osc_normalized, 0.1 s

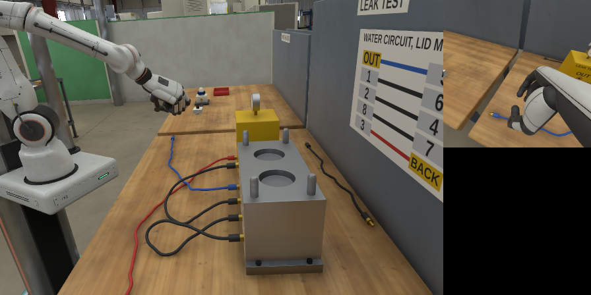R 309 393 147, -29 36 -89, 86 50 -8, 14, tips 24 41 154, 25 92 156, 9 61 105, -14 57 94, -30 55 85. Base. Camera 1045 -530 464, -45 81 -38, 88 47 -6

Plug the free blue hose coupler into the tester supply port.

[-0.068, 0.042, -0.056, 0.028, -0.016, 0.090, 0.80, 0.000, 0.000, 0.000, 0.000, 0.000, 0.000, 0.000, 0.000, 0.000, 0.000, 0.000, 0.000, 0.000, 0.000, 0.000, 0.000, 0.000, 0.000]
